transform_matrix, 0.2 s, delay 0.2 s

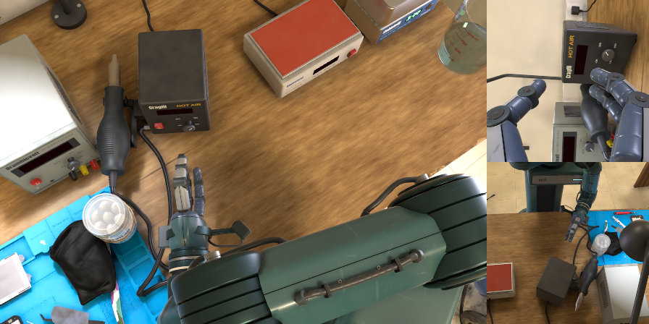R 400 53 131, 87 -49 -5, -10 -8 -99, 44, tips 0 -29 122, 10 29 123, -10 28 123. Camera 176 105 808, 26 -18 -95, -55 -83 1
matrix: -0.478 -0.100 0.873 0.400 -0.871 -0.080 -0.485 0.053 0.119 -0.992 -0.049 0.131; gripper: 0.044; thumb: 0.000 -0.029 0.122; index: 0.010 0.029 0.123; middle: -0.010 0.028 0.123

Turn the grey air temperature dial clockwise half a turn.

done
